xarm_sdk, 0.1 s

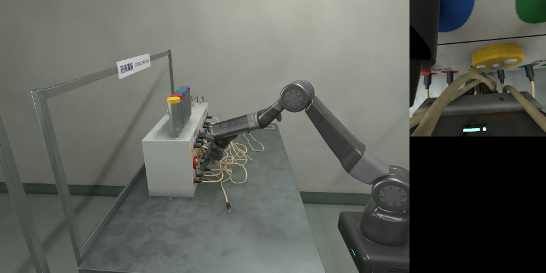R 742 -321 67, 56 -1 -83, -1 -100 1, 13. Base. Camera 549 877 686, 14 -92 -36, -99 -13 -5
arm.set_servo_cartesian([742.1, -321.4, 67.0, 179.6, -34.3, -0.1])
arm.set_gripper_position(103)
base.move(0.0, 0.0, 0.0)

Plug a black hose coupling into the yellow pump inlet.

arm.set_servo_cartesian([749.0, -320.4, 71.8, 180.3, -34.2, 0.0])
arm.set_gripper_position(0)
base.move(0.1, 0.0, 0.0)
